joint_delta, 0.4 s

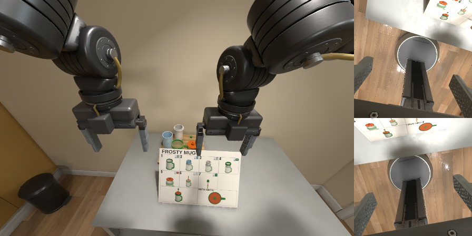R joints 129 21 -84 124 -84 41 -163, 368 -120 510, 0 0 -100, 0 -100 0, 110. L joints 137 24 -90 124 -79 46 -165, 362 138 535, 0 0 -100, 0 -100 0, 110. Torso joints 857. Base. Head 0 34. Camera 139 0 771, 83 0 -56, -1 -100 0

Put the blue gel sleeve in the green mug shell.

R500500501501500500501500 L500500500501500500501500 B500500641
